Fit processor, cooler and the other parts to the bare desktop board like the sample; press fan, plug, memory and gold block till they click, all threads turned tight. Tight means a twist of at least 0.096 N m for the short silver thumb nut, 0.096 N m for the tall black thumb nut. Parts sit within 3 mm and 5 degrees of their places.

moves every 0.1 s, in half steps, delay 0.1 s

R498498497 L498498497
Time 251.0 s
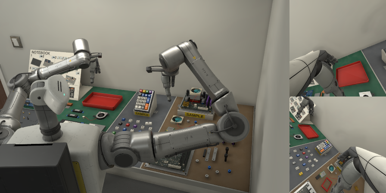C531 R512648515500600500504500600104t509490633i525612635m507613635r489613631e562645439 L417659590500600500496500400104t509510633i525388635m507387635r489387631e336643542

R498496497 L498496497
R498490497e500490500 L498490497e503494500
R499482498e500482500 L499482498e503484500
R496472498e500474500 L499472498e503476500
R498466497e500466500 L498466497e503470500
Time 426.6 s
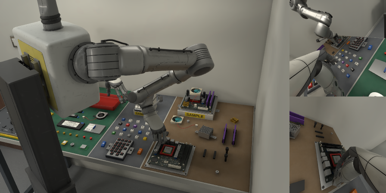C531 R500708502501600498533498405000t518538622i520562624m507548568r489546561e540602490 L443684570501600500424501565104t509510633i525388635m507387635r489387631e346609614

R500500500500624500500t501514495e537508419
R502498499501626502500t501514495
R502498499501626502500t501514495e534504401
R503498498501624502500t501514495
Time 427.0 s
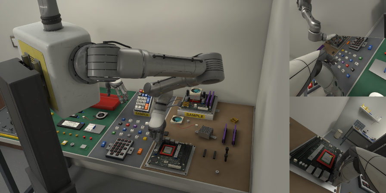C531 R500708503500600498448499414001t518538622i520562624m507549568r489547560e547604474 L444684570501600500424501565104t509510633i525388635m507387635r489387631e346610614

R503500498501624502500t501514494
R502500496501626502500t501514495e519500377
R502500496501626502500
R504500495503622500500
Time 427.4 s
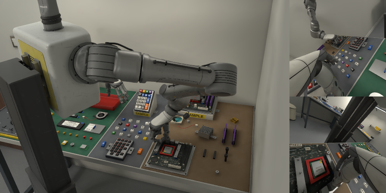C531 R501708503499600499400499495001t518538622i520562624m507549568r489547560e553604446 L444684570501600500424501565104t509510633i525388635m507387635r489387631e346609614

R502500496503614500500
R501498494504606502500e470546361
R499498496504600502500
R498500494503600500500e410616338
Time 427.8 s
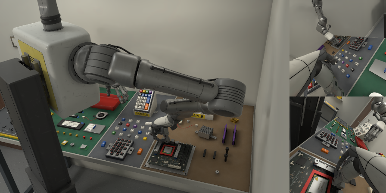C531 R501708503499600500419499558000t518539622i520562624m507549568r489547560e551607427 L444684570501600500424501565104t509510633i525388635m507387635r489387631e346610614

R496500495504600499500
R496500495503606498500
R498498497503612498500
R498498497502620496500
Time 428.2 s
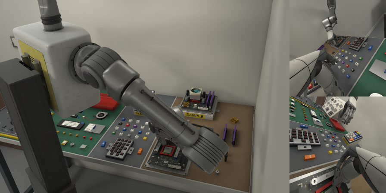C531 R501708503498600501477499597001t518538622i520561624m507549568r489547560e530631399 L444684569500600500424500565104t509510633i525388635m507387635r489387631e346609614

R498500497502624496500
R498500497502626496500
R498500497499626496500e277614561
R498500497498626497500
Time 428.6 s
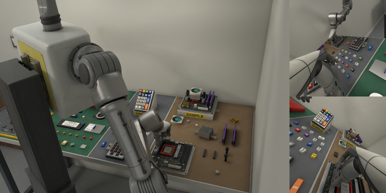C531 R502708502500600502558498581001t518538622i520561624m507549568r489547560e489660391 L444684569501600500424500565104t509510633i525388635m507387635r489387631e346610614

R498500497498626497500e325568623
R496500498498626497500e377548634
R496498498498626497500e407532644
R496498498499622498500e419518650
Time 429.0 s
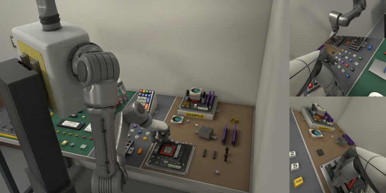C531 R501708502501600501600499508001t518538622i520561624m507549568r489547560e454674413 L443684570501600500424501565104t509510633i525388635m507387635r489387631e346610614

R496498498497614500500t502512495i501489494e463510636
R497498500497580500500t501505498i500496498e506504587
Rt500499500i500499500e525504534
R500496497499470498500i501500500
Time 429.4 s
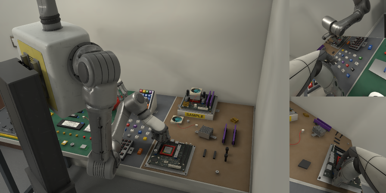C531 R501708502502600500583498444002t518538622i520562624m507549568r489547560e445677437 L444684570501600500424501565104t509510633i525388635m507387635r489387631e346610614

R500494497499416498500t500499500e566498400
R499494496499388498500t500499500i500501499
R499496496500380500500t500497500i500502499e615470359
R499498496501378502500t499495500i499507499m500499504r500499503
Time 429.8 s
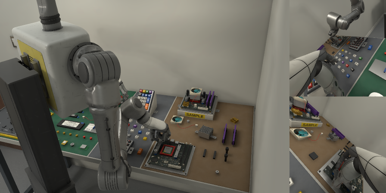C531 R501707502503600500600497508005t517535622i521564624m507549568r489547560e463674414 L443684569501600500424501565104t509510633i525388635m507387635r489387631e346610614

R500498497501378502500t500497500i498506500m500499506r500499506e651432375
R500498497501378502500i498503500m500500506r500499506
R500498497501378502500m499500507r500499505e676392422
R499498498501380502500m499500506r500498504
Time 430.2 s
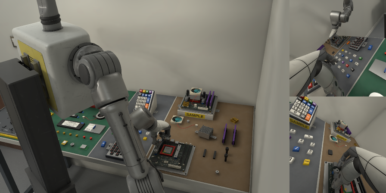C531 R501708502503600501560498580010t517532622i519569624m507548575r489545567e495659394 L444684570501600500424501565104t509510633i525388635m507387635r489387631e346610614

R500498500502380503500m500499504r500498504
R500496500501378504500m500500502e685350526
R503496498500380503500
R505496496500388503500e641364585
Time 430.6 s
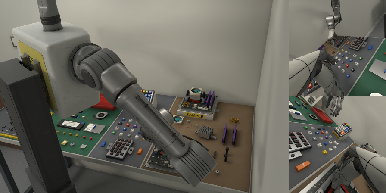C531 R501708503502600502479499598010t517532622i519569624m507547580r489543571e530631398 L444684569500600500424500565104t509510633i525388635m507387635r489387631e346610614

R504496499500396503500e605392597
R500496500501398504500i499500500e591400619
R498496501500398503500e584398646
R498496501497394502500e564416659
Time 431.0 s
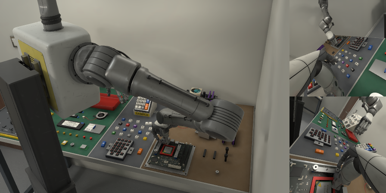C531 R502708503500600503425498567010t517532622i518570624m507547580r489543571e544616412 L444684569500600500424500565104t509510633i525388635m507387635r489387631e346610614

R498494501496388501500
R494494502497382502500
R493494500497378502500
R493496500496378501500e489506631
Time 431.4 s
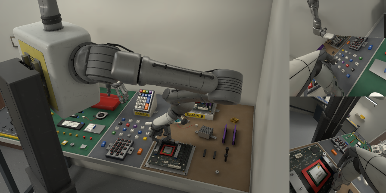C531 R501708503499600501400499495010t517532622i518570624m507547580r489543571e553605440 L444684570500600500424500565104t509510633i525388635m507387635r489387631e346610614

R494498499497378500500
R497500500497378500500e476498626
R496498498497380500500
R499498498498380497500
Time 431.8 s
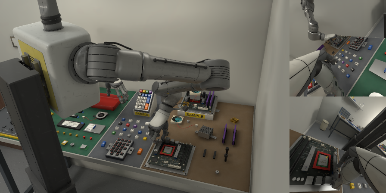C531 R501708503498600499438498422010t517532622i518570624m507547580r489543571e550606464 L444684570500600500424500565104t509510633i525388635m507387635r489387631e346610614

R498498497499378496500e465492597
R499498496500378497500
R499498496499378498500
R499500496499390498500
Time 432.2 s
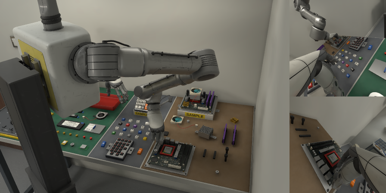C531 R501707503500600499517499401010t517532622i518570624m507547580r489543571e544604482 L443684570501600500424500565104t509510633i525388635m507387635r489387631e346609614

R498502497499426498500
R499502498500462497500
R500502497500486497500
hold
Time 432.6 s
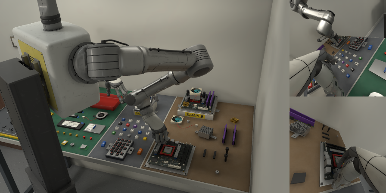C531 R500708503501600498559498419010t517532622i518570624m507547580r489543571e539603491 L443684570501600500424501565104t509510633i525388635m507387635r489387631e346610614

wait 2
R500500497t500502500i500498500
Rt501505500i501495500
Rt501505500
Rt501505500i501495500
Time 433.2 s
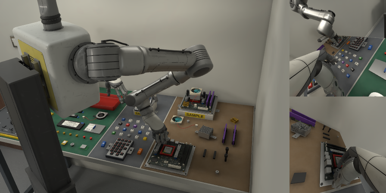C531 R501708503502600498559497420007t517534622i518568624m507547580r489543571e539603491 L444684570501600500424501565104t509510633i525388635m507387635r489387631e346610614

Rt501505500i500495500
Rt500501500i500499500
Rt501513495i502488494m500500499r500500499
Rt503525488i505476485m500500496r500500497
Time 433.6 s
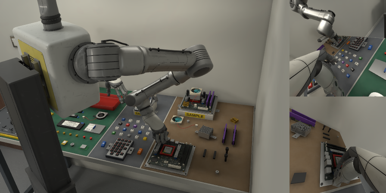C531 R501708503502600498559497420002t517538623i519564624m507547580r489543571e539603491 L443684570501600500424501565104t509510633i525388635m507387635r489387631e346610614

R500500497500506500500t504533481i507469477
R500498497500544500500t504532482i507471479m500500497r500500497
R502498499501584502500t504534482i507470479m500500497r500500497
R502498499501608502500t504534482m500500497r500500497
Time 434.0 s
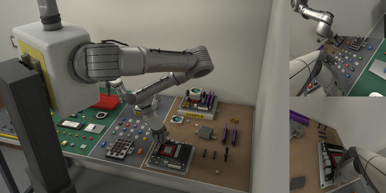C531 R500708503501600498543498410000t518539622i519562623m507547575r489543567e540604490 L443684570501600500424501565104t509510633i525388635m507387635r489387631e346610614

R502498499500612500500t504533482m500500497r500500497
R502498499500614500500t504533481i507470478m500500497r500501497e529504432
R503498498500612500500t504533481m500500497r500501497
R503498498500614500500t504533481m500500497
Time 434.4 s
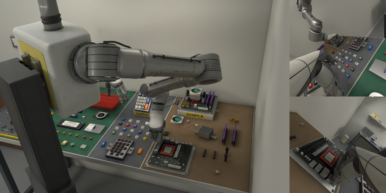C531 R500708503499600498467498406000t518540622i519562623m507547571r489544563e546606477 L444684570501600500424501565104t509510633i525388635m507387635r489387631e346610614

R503498498500614500500t504533481m500501497r500501498
R504498495500614500500t504533481e522502395
R504498495500612500500t504533481m500501499r500501499
R504498495500612500500t504533481r500502499
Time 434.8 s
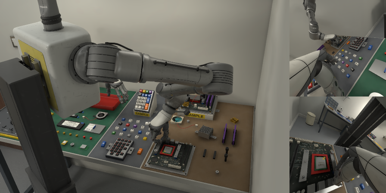C531 R501708503499600499409499458000t518540622i519562623m507548568r489545561e551606457 L444684570501600500424501565104t509510633i525388635m507387635r489387631e346610614

R504500495501612502500t504533481e505496388
R502500493501606502500t504533481
R502500493501596502500t504533481
R501500494501590502500t504532481
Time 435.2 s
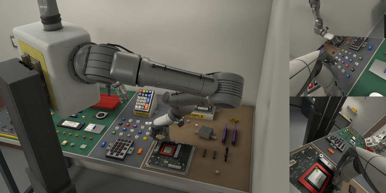C531 R501708503499600500405499531000t518540622i519563623m507549568r489547560e553606436 L444684570501600500424501565104t509510633i525388635m507387635r489387631e346609614

R498500494503590500500t504532481
R498500494503590500500t504532482
R498498494503590500500t504532481
R496498495503590500500t504532481e378622383
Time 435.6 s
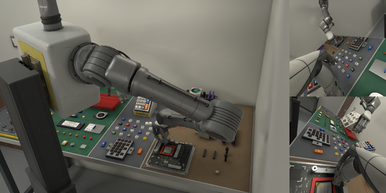C531 R502708503499600501441499581000t518541622i519563623m507549568r489547560e544616412 L444684570501600500424501565104t509510633i525388635m507387635r489387631e346610614

R496498495503590500500t504532481
R496498495503590500500t504533481
R496498498502590499500t504532481
R498498497502592499500t504532481
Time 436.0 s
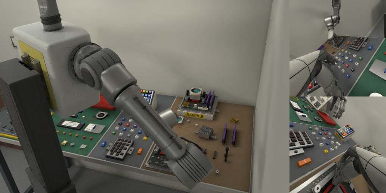C531 R502708502500600502499498600000t518541622i519563623m507549568r489547560e519640392 L444684570501600500424501565104t509510633i525388635m507387635r489387631e346609614

R498498497502592499500t504533481
R498498497502592499500t504532481
R498498497500586497500t504532481
R498498497500556497500t504532481
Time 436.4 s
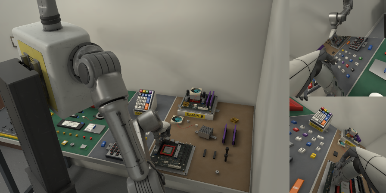C531 R501708502501600502558498582000t518540622i519563623m507549568r489547560e487660391 L444684570501600500424500565104t509510633i525388635m507387635r489387631e346610614

R499498498500524500500t504532481
R499498498500506500500t504532481
Rt504533481
Rt504533481
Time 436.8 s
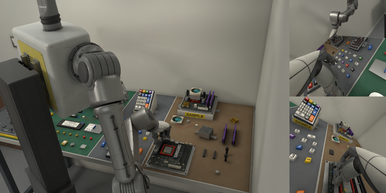C531 R501708502501600501571498570000t518540622i519563623m507549568r489547560e474666396 L444684570500600500424500565104t509510633i525388635m507387635r489387631e346610614

R499498498502508499500t504532481e496502505
R499498498502536499500t504532481
R499498498500568500500t504533481
R499498498500586500500t504533481e381544591
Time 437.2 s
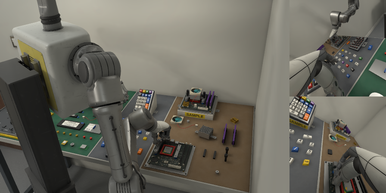C531 R501708502502600501581498559000t518540622i519563623m507549568r489547560e471668398 L444684570500600500424500565104t509510633i525388635m507387635r489387631e346610614

R497500500500586500500t504533481e409532593
R497500500502556499500t504533481
R499500498500524500500t504533481
R500500497500506500500t504533481
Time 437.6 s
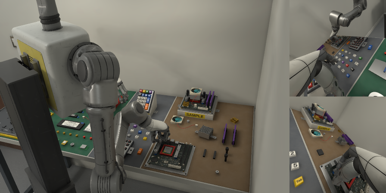C531 R501708502502600500599498516000t518540622i520563623m507549568r489547560e453674413 L443684570501600500424501565104t509510633i525388635m507387635r489387631e346610614

Rt504533481
R499500498502508499500t504533481e507504507
R499500498500536500500t504533481e504510536
R500500500500568500500t504533481e475514578
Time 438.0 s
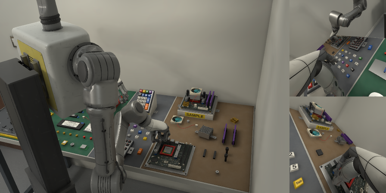C531 R501708502502600500600498507000t518540622i520563623m507549568r489547560e453675416 L443684570501600500424500565104t509510633i525388635m507387635r489387631e346610614

R500500500500588500500t504533481i506470479
R498500504500586500500t504534480i506471481
R499500506499556498500t504534479i506473481e466502579
R501502504499524498500t504534479
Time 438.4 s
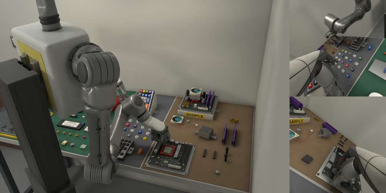C531 R500708502502600500591498458000t518540623i519562623m507549568r489547560e444676432 L443684570501600500424501565104t509510633i525388635m507387635r489387631e346610614

Rt504533480i506471480
Rt504533480
Rt503526486i505477486
Rt500509496i501492496
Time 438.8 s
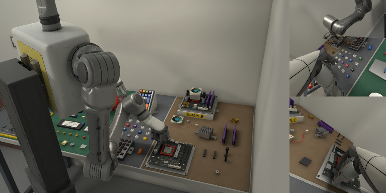C531 R500708502503600499589497454000t518540622i519561623m507549568r489547560e443677435 L443684569501600500424501565104t509510633i525388635m507387635r489387631e346610614

Rt500499500i501500500
Ri500501500
Rt500499500i500501500
Ri500501500
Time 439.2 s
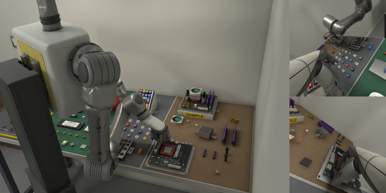C531 R501708502503600499589497454002t517538623i519563623m507549568r489547560e443677436 L444684570501600500424501565104t509510633i525388635m507387635r489387631e346610614

Rt500498500i500502500
Rt499494500i499506500m500499504r500499503
Rt499494500i499507501m500499506r500497506
Rt500497500i499504501m500500506r500497507
R500498497500492500500i500500501m500500507r500498507
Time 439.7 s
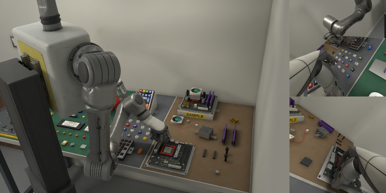C531 R501708502502600499589497454010t517533622i518569623m507548571r489545563e443677436 L444684570501600500424501565104t509510633i525388635m507387635r489387631e346610614

R500496497500454500500i500499500m500500506
R502494496501414502500r500500503e564496391
R502494493501390502500m500500502
R502496493501384502500e618470360
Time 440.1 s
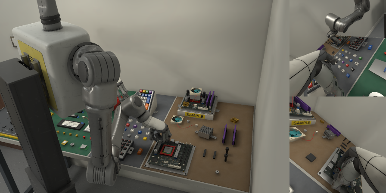C531 R501708503502600499598497482011t517532622i518570624m507547579r489543570e449676425 L443684570501600500424501565104t509510633i525388635m507387635r489387631e346610614

R502498496503384500500
R502498499503384500500e656432381
R502498499501384502500
R500498497501384502500e686394429
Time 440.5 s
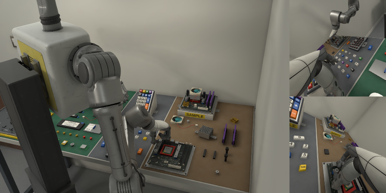C531 R501707502503600501581498559011t517532622i518570624m507547580r489544571e475668400 L444684570501600500424501565104t509510633i525388635m507387635r489387631e346610614

R502498499502382503500
R502498499502382503500
R502496499501384504500
R502496499500386503500e675352571
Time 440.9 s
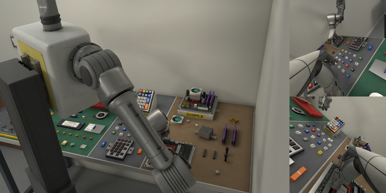C531 R501708503502600501512498599011t517532622i518570624m507547580r489544571e512646391 L444684570500600500424500565104t509510633i525388635m507387635r489387631e346610614

R506496498500390503500e643370591
R504496499500392503500e613390608
R500494500501390504500e599394636
R498494501500388503500
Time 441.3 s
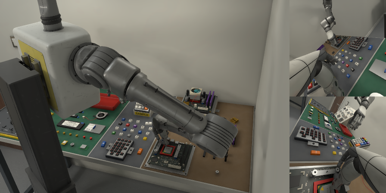C531 R502708502501600502439499579010t517532622i518570624m507547580r489544571e540621407 L444684570500600500424500565104t509510633i525388635m507387635r489387631e346610614

R500494503497386502500
R497494502497384502500
R494494502497382502500
R493496500496384501500
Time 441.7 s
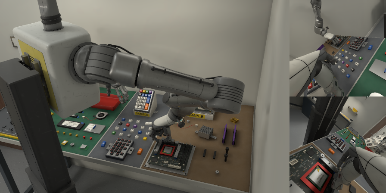C531 R502708503499600502401499512010t517532622i518570624m507547580r489544571e552608435 L444684570500600500424500565104t509510633i525388635m507387635r489387631e346610614

R496498501496414501500
R498502501497450500500
R500504500498478501500
hold
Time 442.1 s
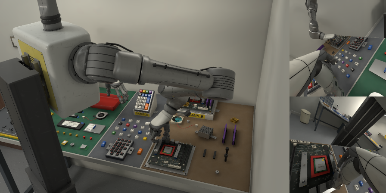C531 R501708503498600500411498454009t517533622i518570624m507547580r489544571e551609453 L443684570501600500424500565104t509510633i525388635m507387635r489387631e346610614

hold
hold
R500502497499494498500t500500501i500498500
R498500497499460498500t500501500i500498499
